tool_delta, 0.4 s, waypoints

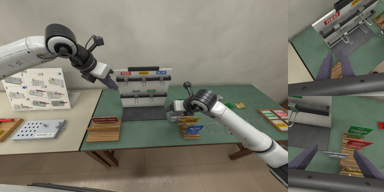R 198 464 353, -2 86 50, 100 -1 5, 110. L -154 304 375, 21 89 40, 89 -1 -45, 22. Base. Head 7 45. Camera 1352, 0 70 71, 100 0 0

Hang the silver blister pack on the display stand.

R485503524488500494492 L500500500 B500500500
